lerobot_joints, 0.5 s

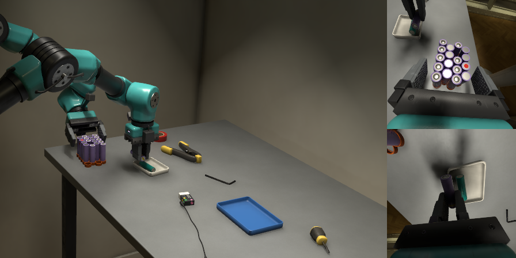R joints -15 61 67 -22 59 -62, 773 -84 59, -1 1 -100, 100 -1 -1, 17. L joints 2 57 73 46 70 57, 684 99 60, -13 -89 -44, -99 14 1, 94. Camera -179 -1560 820, 58 74 -35, 80 -59 7
{"right_j1.pos": -15.2, "right_j2.pos": 61.4, "right_j3.pos": 66.9, "right_j4.pos": -22.2, "right_j5.pos": 59.4, "right_j6.pos": -61.6, "right_grip.pos": 18, "left_j1.pos": 1.6, "left_j2.pos": 56.6, "left_j3.pos": 73.4, "left_j4.pos": 46.4, "left_j5.pos": 69.6, "left_j6.pos": 57.4, "left_grip.pos": 100}

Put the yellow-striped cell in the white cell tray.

{"right_j1.pos": -13.2, "right_j2.pos": 68.2, "right_j3.pos": 49.7, "right_j4.pos": -20.6, "right_j5.pos": 68.3, "right_j6.pos": -71.2, "right_grip.pos": 0, "left_j1.pos": 2.1, "left_j2.pos": 50.7, "left_j3.pos": 71.9, "left_j4.pos": 44.5, "left_j5.pos": 75.1, "left_j6.pos": 62.8, "left_grip.pos": 100}
